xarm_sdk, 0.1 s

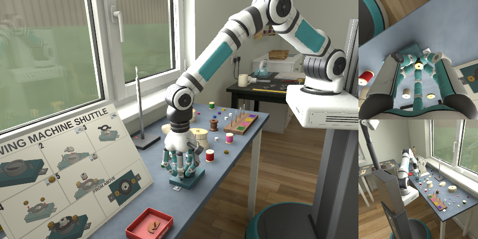R 557 377 53, 0 0 -100, 98 -17 0, 25, tips 0 -21 147, 20 -7 147, 12 17 147, -12 16 146, -20 -6 146. Base. Camera 403 1086 506, 20 -91 -35, -98 -20 -3
arm.set_servo_cartesian([557.1, 377.2, 53.1, 180.0, -0.1, 80.0])
arm.set_gripper_position(135)
arm.move_thumb(0.0, -20.5, 146.7)
arm.move_index(19.9, -6.8, 146.8)
arm.move_middle(12.4, 17.3, 146.5)
arm.move_ring(-12.1, 16.0, 146.0)
arm.move_little(-19.6, -6.3, 146.3)
base.move(0.0, 0.0, 0.0)

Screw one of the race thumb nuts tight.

arm.set_servo_cartesian([557.2, 377.2, 53.0, 180.0, 0.0, 106.0])
arm.set_gripper_position(137)
arm.move_thumb(0.0, -20.5, 146.8)
arm.move_index(19.6, -6.6, 146.0)
arm.move_middle(12.4, 17.1, 146.6)
arm.move_ring(-11.7, 16.5, 145.9)
arm.move_little(-20.5, -6.7, 146.4)
base.move(0.0, -0.1, 0.0)
